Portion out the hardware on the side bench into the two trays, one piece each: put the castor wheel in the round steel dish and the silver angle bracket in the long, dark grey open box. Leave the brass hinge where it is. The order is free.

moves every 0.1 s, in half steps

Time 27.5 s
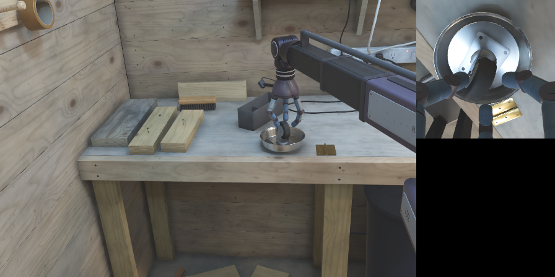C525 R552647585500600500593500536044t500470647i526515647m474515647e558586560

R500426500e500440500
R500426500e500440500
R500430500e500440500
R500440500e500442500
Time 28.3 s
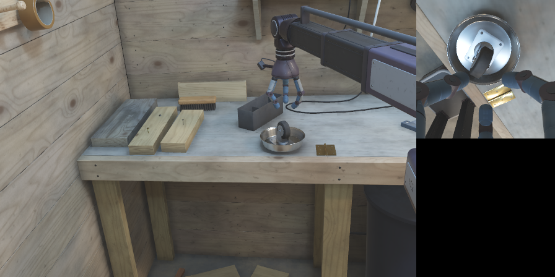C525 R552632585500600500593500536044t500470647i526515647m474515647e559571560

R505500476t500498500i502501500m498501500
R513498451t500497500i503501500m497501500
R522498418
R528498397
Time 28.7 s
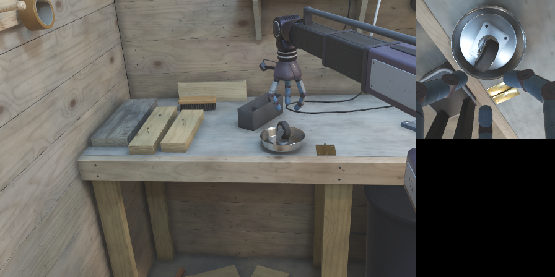C525 R553632579500600500593500536049t500467647i528516647m472516647e560571555

R533500384
R534500382
R529500393
R525500411
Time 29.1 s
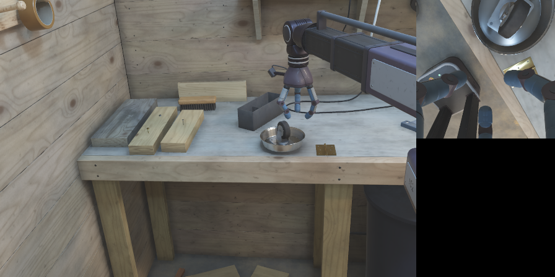C525 R558632561500600501593500536050t500467647i529516647m471516647e565571536

R515500441
hold
hold
R501500498
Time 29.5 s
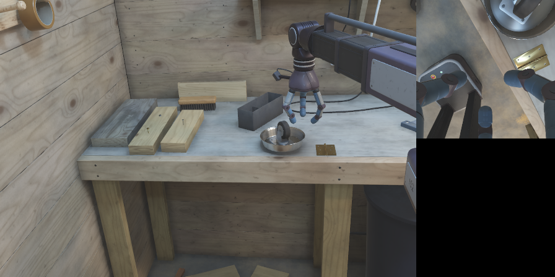C525 R560632553500600501593500536050t500467647i529516647m471516647e567571529

hold
hold
hold
hold
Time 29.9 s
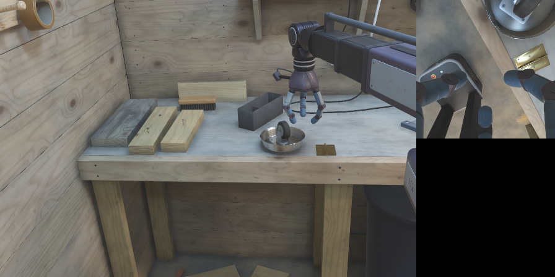C525 R560632553500600500593500536050t500467647i529516647m471516647e567571529

hold
hold
hold
hold
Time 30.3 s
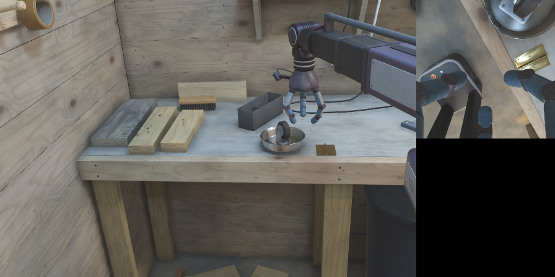C525 R560632553500600500593500536050t500467647i529516647m471516647e567571529

done
